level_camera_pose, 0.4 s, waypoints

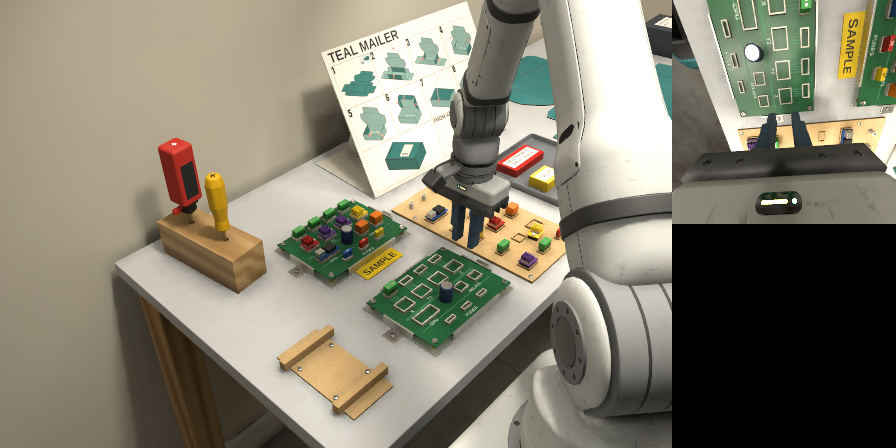R 186 647 836, -1 100 0, -69 0 72, 21. Base. Camera 715, -2 59 81, 100 4 0
R546662459499600500431500572021 B500500500

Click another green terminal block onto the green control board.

R565665468500600500431500572021
